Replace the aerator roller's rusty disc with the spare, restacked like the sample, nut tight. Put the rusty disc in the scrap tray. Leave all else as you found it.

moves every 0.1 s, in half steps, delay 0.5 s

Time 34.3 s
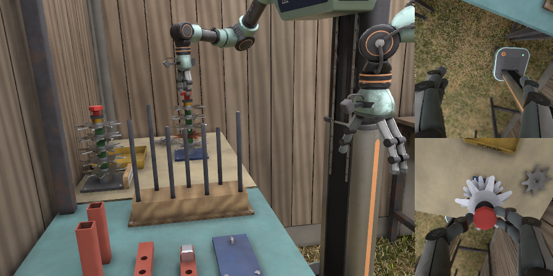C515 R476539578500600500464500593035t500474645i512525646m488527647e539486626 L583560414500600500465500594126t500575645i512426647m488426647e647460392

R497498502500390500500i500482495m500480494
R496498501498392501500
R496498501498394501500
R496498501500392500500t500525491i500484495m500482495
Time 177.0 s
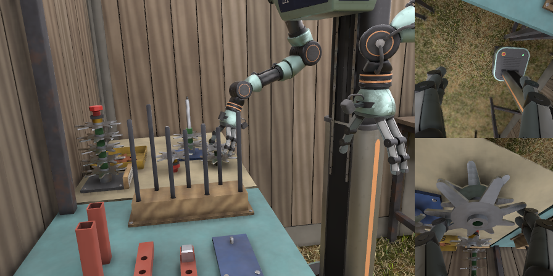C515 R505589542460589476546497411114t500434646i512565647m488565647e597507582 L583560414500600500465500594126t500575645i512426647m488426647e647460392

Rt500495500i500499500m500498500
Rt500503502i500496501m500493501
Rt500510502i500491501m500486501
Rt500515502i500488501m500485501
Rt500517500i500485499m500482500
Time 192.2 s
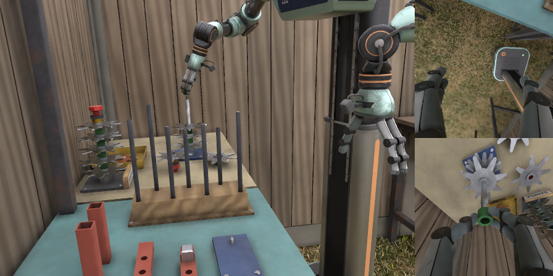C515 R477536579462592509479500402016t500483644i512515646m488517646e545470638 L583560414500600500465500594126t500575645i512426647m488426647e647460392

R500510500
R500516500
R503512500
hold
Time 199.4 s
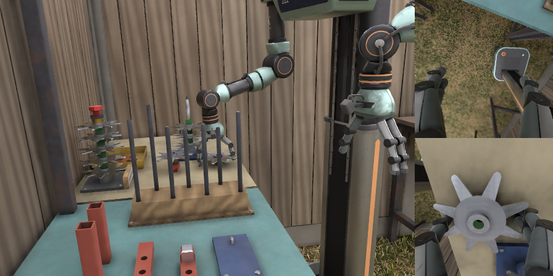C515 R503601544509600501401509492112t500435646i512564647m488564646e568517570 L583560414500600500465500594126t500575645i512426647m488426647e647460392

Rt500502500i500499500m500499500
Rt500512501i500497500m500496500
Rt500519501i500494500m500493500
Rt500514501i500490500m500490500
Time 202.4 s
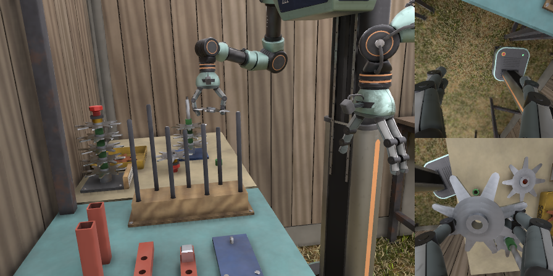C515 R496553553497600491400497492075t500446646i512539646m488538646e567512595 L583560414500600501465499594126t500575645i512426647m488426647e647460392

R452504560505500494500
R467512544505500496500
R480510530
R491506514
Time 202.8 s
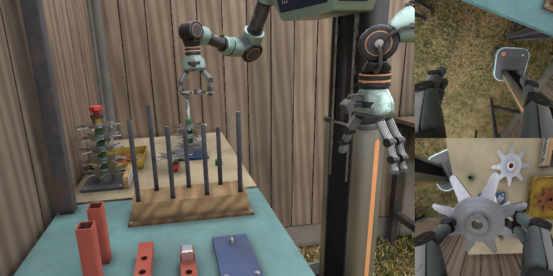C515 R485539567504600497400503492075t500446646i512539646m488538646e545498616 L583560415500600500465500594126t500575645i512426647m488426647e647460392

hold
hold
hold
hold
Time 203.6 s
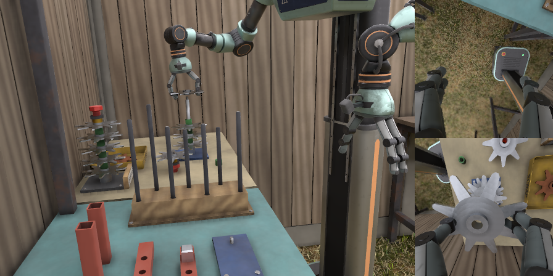C515 R474541579509600501401509492075t500446646i512539646m488538646e537492620 L583560414500600500465500594126t500575645i512426647m488426647e647460392

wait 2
R501502502502500499500
R500508500
R500512500502500499500
R501514502
hold
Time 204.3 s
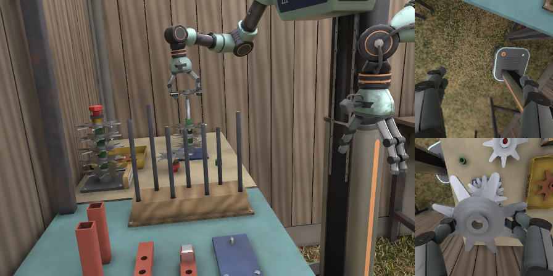C515 R474541579508600501401509492075t500446646i512539646m488538646e537492620 L583560414500600500465500594126t500575645i512426647m488426647e647460392

R503500500
hold
hold
R503516500
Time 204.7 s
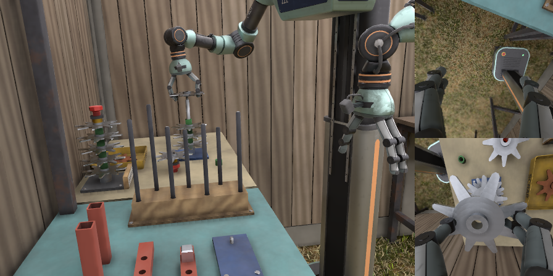C515 R474543579509600501401509492075t500446646i512539646m488538646e537494617 L583560414500600500465500594126t500575645i512426647m488426647e647460392

R503540500
R503560500
R503568500
R503564500
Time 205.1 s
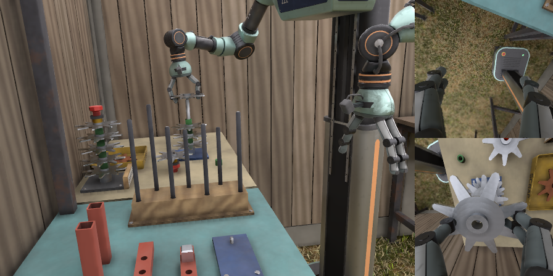C515 R474545579509600502401510492075t500446646i512539646m488538646e538495617 L583560414500600500465500594126t500575645i512426647m488426647e647460392

R503550500
R503538500
R503524500
R503510500
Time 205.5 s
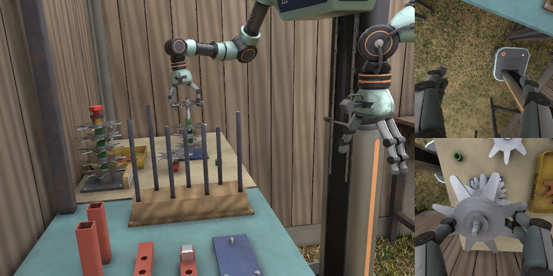C515 R474553579510600502401510492075t500447646i512539646m488538646e540499613 L583560414500600500465500594126t500575645i512426647m488426647e647460392

hold
hold
hold
R501498502t500509500i500494500m500494500
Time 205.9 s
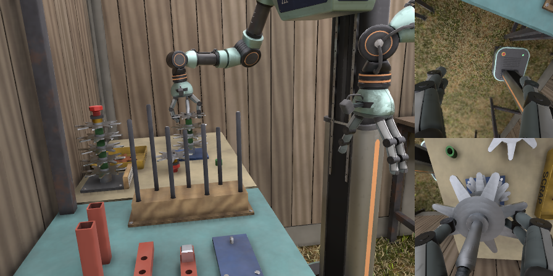C515 R474566579510600502401510492075t500447646i512539646m488538646e542504607 L583560414500600500465500594126t500575645i512426647m488426647e647460392

Rt500501500i500499500m500499500
Rt500499500i500501500m500501500
Rt500498500i500502500m500502500
Rt500497500i500503500m500503500
Rt500494500i500512500m500512500
Rt500487500i500522500m500523500
Rt500486500i500524499m500525499
Rt500494500i500516500m500517500
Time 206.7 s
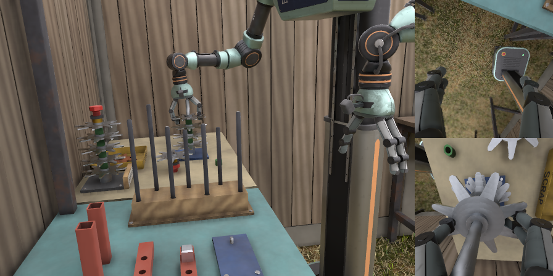C515 R474567579509600502401509492079t500444645i512541646m488540646e543504606 L583560414500600500465500594126t500575645i512426647m488426647e647460392

Rt500502500i500505500m500505500
R503492500
R503480500
R501468502m500498500
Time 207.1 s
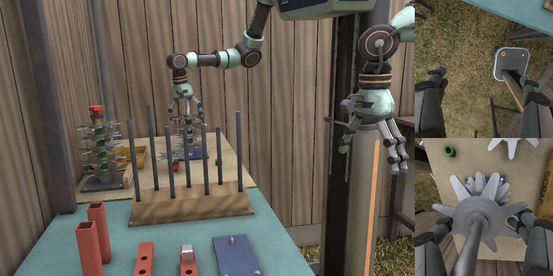C515 R474567579509600502401509492103t500435645i512556646m488556647e543504606 L583560414500600500465500594126t500575645i512426647m488426647e647460392

R501460502i500499500
R503462500
R501468502
R503482500
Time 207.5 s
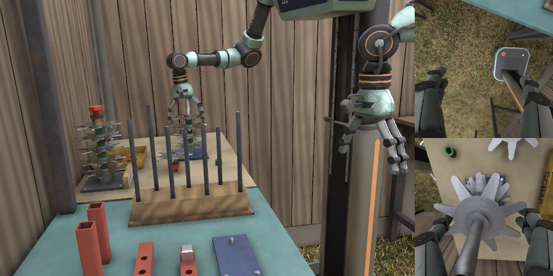C515 R474566579509600502401509492114t500434646i512566646m488566646e543504607 L583560414500600500465500594126t500575645i512426647m488426647e647460392

hold
hold
hold
R501498502
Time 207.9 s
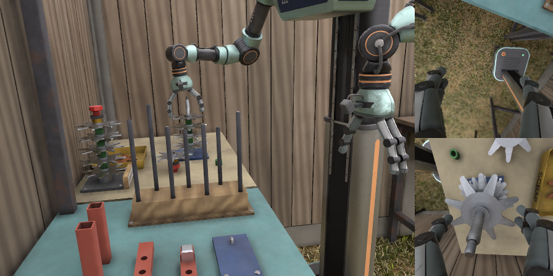C515 R474558579509600502401509492113t500434645i512565646m488564646e541502610 L583560414500600500465500594126t500575645i512426647m488426647e647460392

R502498499t500504500i500495500m500495500
R508496487500500503500t500512500i500487500m500488500
R516494471499500506500i500487500m500488500
R528494450498500511500t500509500i500487500m500488500
R539496427497500520500t500505500i500487500m500488500
R548502416497500527500t500504500i500487500m500488500
R550508416498500528500t500505500i500487500m500488500
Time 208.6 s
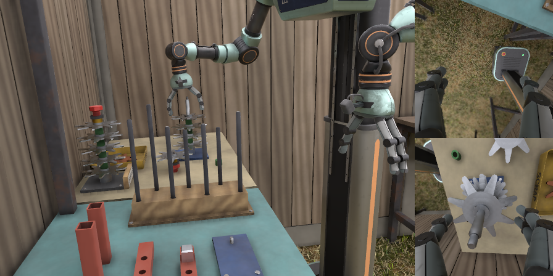C515 R474557579509600502401510492113t500434645i512565646m488564646e541501611 L583560414500600500465500594126t500575645i512426647m488426647e647460392

R554526424499500518500t500508500i500488500m500488500
R554544438t500509500i500489500m500488500
R551564455499500496500t500510500i500495500m500495500
R548578467501500487500t500509500i500495500m500495500
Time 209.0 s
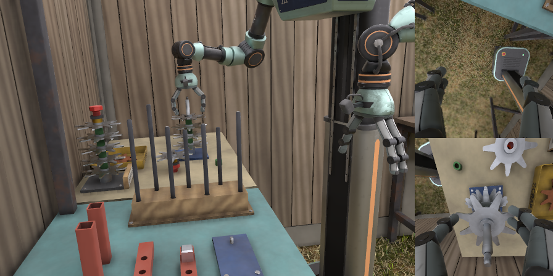C515 R479556568501600500400501492085t500447645i512548646m488549646e548506606 L583560414500600500465500594126t500575645i512426647m488426647e647460392

R546588479501500484500t500512500m500497500
R543586484499500486500t500501500i500498500m500498500
R538578487499500488500t500506499i500494499m500493499
R533570491t500504500i500499500m500499500
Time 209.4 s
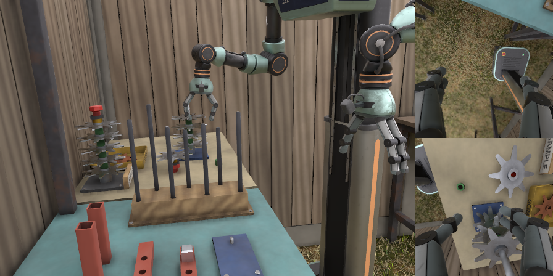C515 R490561552487599499401487492063t500454646i512534646m488535646e568515586 L583560414500600500465500594126t500575645i512426647m488426647e647460392

R525554494t500507499i500497499m500496499
R516536498t500502501i500502501m500502501
R507516500t500501500
hold
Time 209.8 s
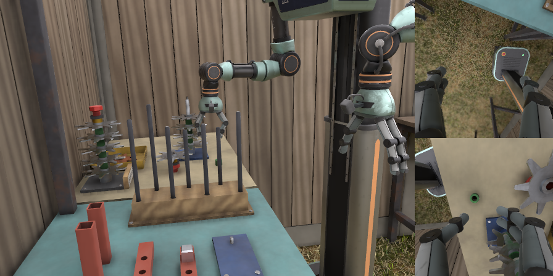C515 R498577546496600500400496492049t500464646i512530646m488531647e575516575 L583560414500600500465500594126t500575645i512426647m488426647e647460392

Rm500501500
hold
hold
hold
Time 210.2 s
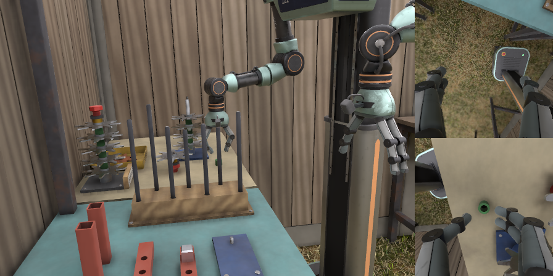C515 R505591544500600500400500492041t500469645i512527646m488527646e578515572 L583560414500600500465499594126t500575645i512426647m488426647e647460392

R500500503
R498500504
R498500504
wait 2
R501514502
R500528500
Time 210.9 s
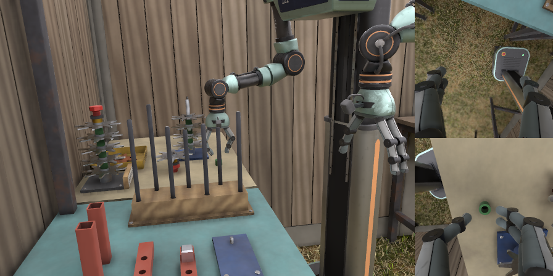C515 R505592544500600500400500492043t500469645i512529647m488530647e578515572 L583560414500600500465500594126t500575645i512426647m488426647e647460392

R500536500
R499538498
R500532500
R498522501
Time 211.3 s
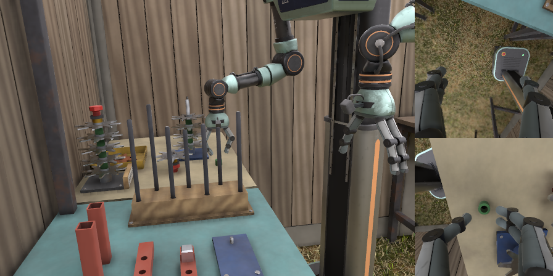C515 R505592544500600500400500492043t500469645i512529647m488530647e577515572 L583560414500600500465500594126t500575645i512426647m488426647e647460392

R500510503500500500500
hold
hold
Rt500508500i500491500m500491500
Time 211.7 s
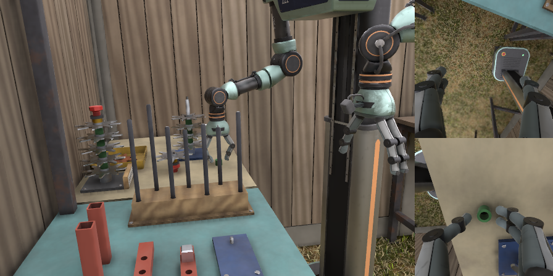C515 R505600544500600500400500492043t500469645i512529647m488530647e575516571 L583560414500600500465500594126t500575645i512426647m488426647e647460392

R501500502t500512500i500488500m500488500
Rt500512500i500487500m500488500
Rt500510500i500494500m500494500
Rt500505500i500495500m500494500
Rt500503499i500496499m500497499
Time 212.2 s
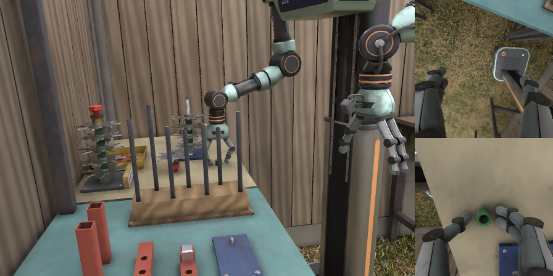C515 R505602544500600500400500492043t500469645i512529647m488530647e574516571 L583560414500600500465500594126t500575645i512426647m488426647e647460392

Rt500510495i500488495m500491496
Rt500518491i500483493m500487494
hold
R500498500t500514495i500487496m500492498
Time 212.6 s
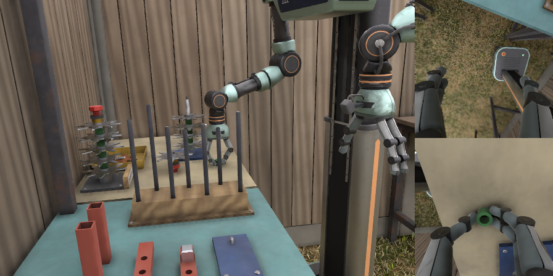C515 R505602544500600500400500492020t500481646i512519647m488518647e574516571 L583560414500600500465500594126t500575645i512426647m488426647e647460392

R500490500i500487495
R500480503
R497466510i500486495m500491497
R493450515
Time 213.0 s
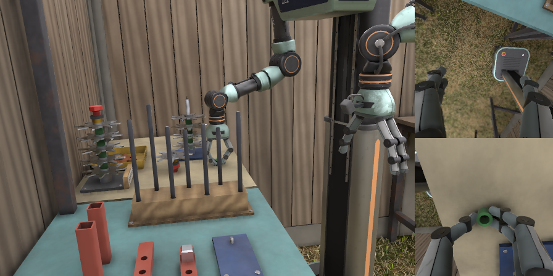C515 R505602544500600500400500492016t500482645i512517647m488515645e574516571 L583560414500600500465500594126t500575645i512426647m488426647e647460392

R490432520498500501500
R483416525498500504500t500515493i500485494m500490496
R480406530498500504500t500517493i500484494m500489496
R479400533498500504500t500519492i500482493m500487495
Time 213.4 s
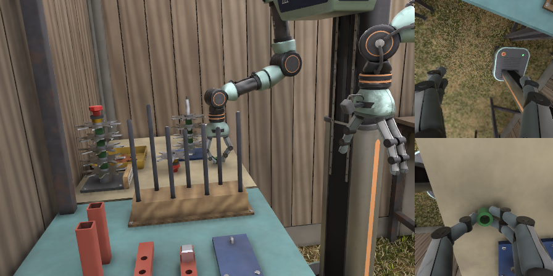C515 R504600544500600500400500492017t500483645i512517647m488515646e575516571 L583560414500600500465500594126t500575645i512426647m488426647e647460392

R476398535498500504500
R473398534
R470398534500500503500
R467402536
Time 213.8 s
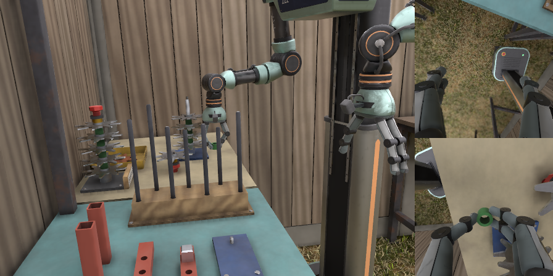C515 R501584548498600499400498492016t500483645i512517647m488515646e576515576 L583560414500600500465500594126t500575645i512426647m488426647e647460392

R463404541
R458408548500500497500
R454422556501500494500
R449438562502500493500
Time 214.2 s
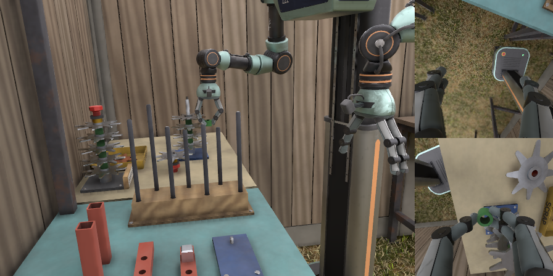C515 R496563555495600498400495492016t500483645i512517647m488515646e571513590 L583560414500600500465499594126t500575645i512426647m488426647e647460392

R451460563502500493500
R458480558501500494500
R470496544
R480502530
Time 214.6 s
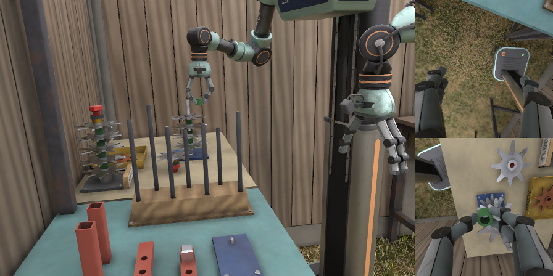C515 R489545563495600498400495492016t500483645i512517647m488515646e554503611 L583560414500600500465499594126t500575645i512426647m488426647e647460392

R493502515t500515493i500484493m500490496
Rt500512495i500487495m500492497
hold
Rt500513495i500486495
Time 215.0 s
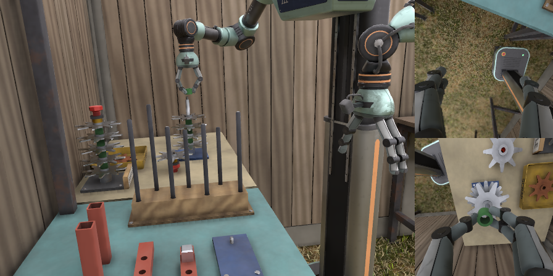C515 R478536577500600500400500492016t500483645i512517647m488515646e539485627 L583560414500600500465500594126t500575645i512426647m488426647e647460392

hold
hold
hold
hold
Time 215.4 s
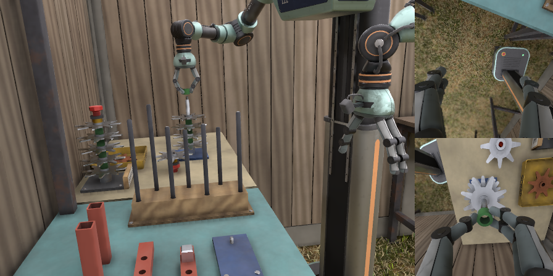C515 R476537579500600500400500492016t500482645i512517647m488515646e538481630 L583560414500600500465500594126t500575645i512426647m488426647e647460392

R503498498
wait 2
R501498502
R502502503
R502508503
R502514503
R502516503
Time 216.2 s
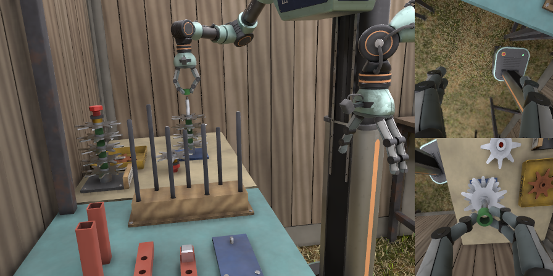C515 R476537579500600500400500492016t500482645i512517647m488515646e538482629 L583560414500600500465500594126t500575645i512426647m488426647e647460392

R501514502
hold
R503500500
R503498500
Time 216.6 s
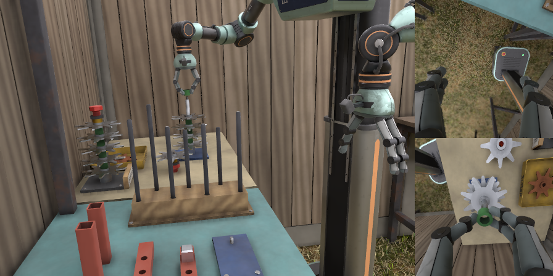C515 R476538579500600500400500492016t500482645i512517647m488515646e538482629 L583560414500600500465500594126t500575645i512426647m488426647e647460392

hold
R501506502
R501524502
R503542500
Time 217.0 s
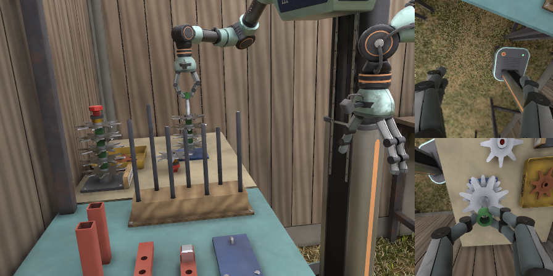C515 R476541579500600500400500492016t500482645i512517647m488515646e540484628 L583560414500600500465500594126t500575645i512426647m488426647e647460392

R503552500
R501554502t500515494i500485494
R501546502t500517493i500484494m500490497
R502536503t500518492i500483493m500489496
R504526502
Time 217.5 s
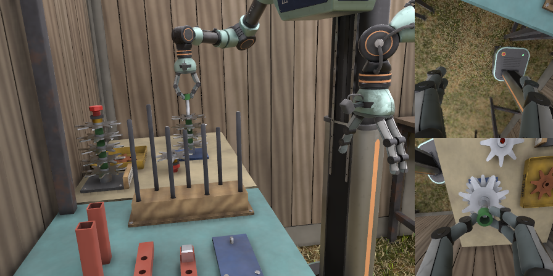C515 R476543579500600499400500492016t500482645i512517647m488515646e541486626 L583560414500600500465500594126t500575645i512426647m488426647e647460392

R502516503
R501506502t500519491i500481492m500488495
hold
hold
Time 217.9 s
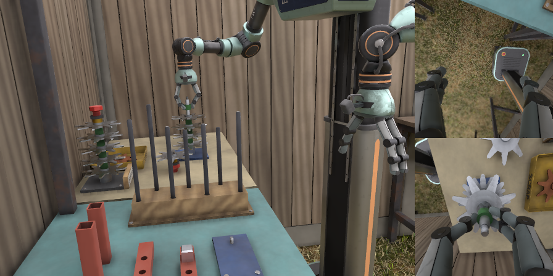C515 R476554579500600500400500492016t500483645i512517647m488515646e545495620 L583560414500600500465500594126t500575645i512426647m488426647e647460392

R502500503t500510496i500490497m500494498
Rt500499500i500499500m500500501
Rt500498500i500501500m500502500
R501498502t500497500i500503500m500503500
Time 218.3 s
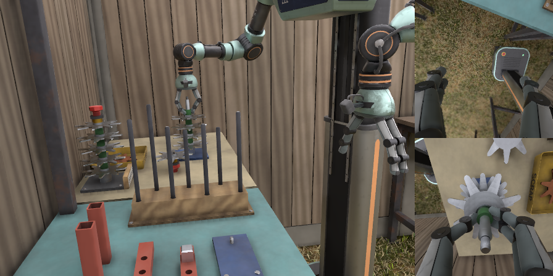C515 R476558579500600500400500492016t500483645i512517646m488515646e546497618 L583560414500600500465500594126t500575645i512426647m488426647e647460392

R501486502t500497500i500504500m500504500
R502474499t500492500i500508499m500509500
R499478488t500484500i500515499m500517500
R497490475t500477501i500522500m500524500
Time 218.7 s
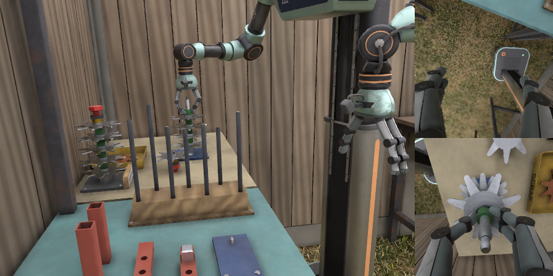C515 R476558579500600500400500492018t500481645i512518647m488516647e546497618 L583560414500600500465500594126t500575645i512426647m488426647e647460392

R494496455499498498500t500473500i500526500m500528500
R490498443499496498500t500475500i500528500m500529500
R490504435498496497500t500475500i500524500m500525500
R489508431498496497500t500485500
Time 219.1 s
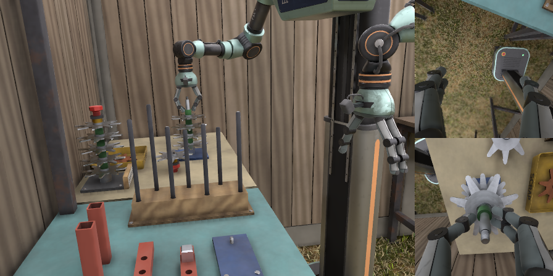C515 R476556579500600500400500492026t500478645i512522647m488520646e545496619 L583560414500600500465500594126t500575645i512426647m488426647e647460392

R489512434499494496500
R487518435500494497500
R485526439499492498500t500499500
R486534443497488500500
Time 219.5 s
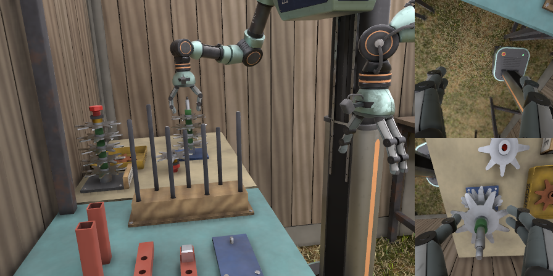C515 R475555569501600499400501490089t500447646i512552647m488553647e544503609 L583560414500600500465500594126t500575645i512426647m488426647e647460392

R485542452498484501500
R482550459500480503500
R479554464501478504500
R477554465501476504500
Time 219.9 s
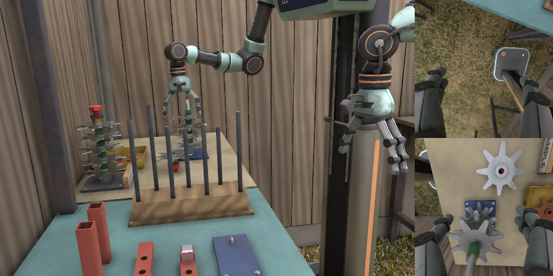C515 R472558555504600498401504486111t500435646i512564647m488564647e542512589 L583560414500600500465500594126t500575645i512426647m488426647e647460392

R480550465501478504500
R480542465502482506500
R482536469501486504500
R487528475500490503500
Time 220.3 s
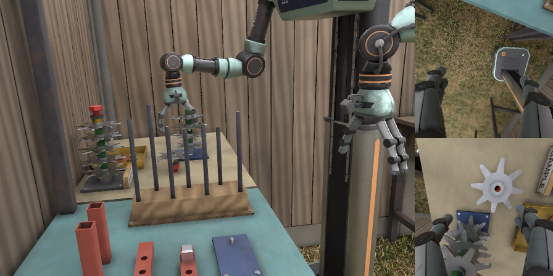C515 R468568544504600498404503474112t500434646i512564647m488564647e540514574 L583560414500600500465500594126t500575645i512426647m488426647e647460392

R490520483500494503500
R495514489501496502500
R498506497500498500500
hold
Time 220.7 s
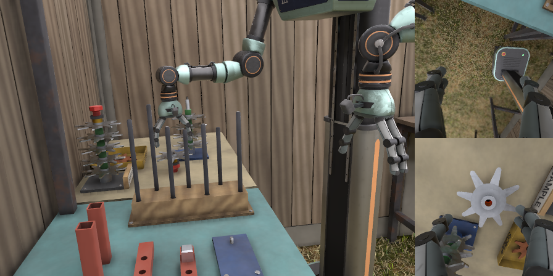C515 R463578537502600500408501461112t500434646i512564647m488564647e537514564 L583560414500600500465500594126t500575645i512426647m488426647e647460392

hold
hold
hold
hold
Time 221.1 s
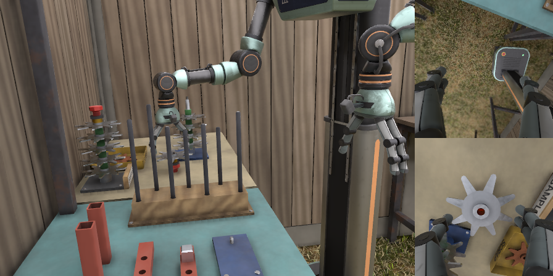C515 R461583533500600500410500455112t500434646i512564647m488564647e535512559 L583560414500600500465500594126t500575645i512426647m488426647e647460392

hold
R500498503
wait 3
R501516502
R501532502
R501540502
R500540500
R500534500
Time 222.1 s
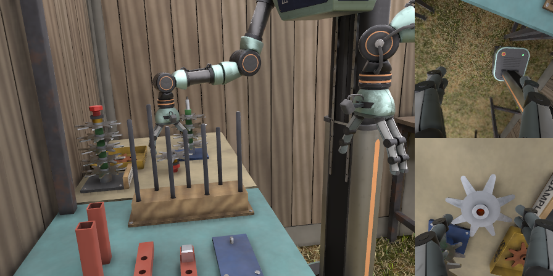C515 R460583533501600500411501455112t500434646i512564647m488564647e534512559 L583560414500600500465500594126t500575645i512426647m488426647e647460392

R501522502
R501512502
hold
hold
